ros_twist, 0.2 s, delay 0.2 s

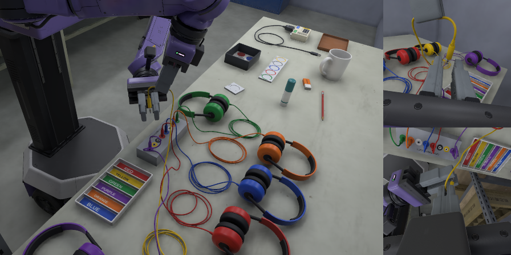R 588 -270 957, -28 -12 -95, 39 -92 1, 2. L 566 -287 883, 56 -83 2, -82 -56 -8, 18. Camera 842 -762 1327, -26 71 -66, 91 41 9

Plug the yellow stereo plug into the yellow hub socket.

right_twist: {linear: {x: 0.000, y: 0.000, z: 0.000}, angular: {x: 0.00, y: 0.00, z: 0.00}}
right_gripper: {position: 0.000}
left_twist: {linear: {x: 0.000, y: 0.000, z: 0.000}, angular: {x: 0.00, y: 0.00, z: 0.00}}
left_gripper: {position: 0.008}
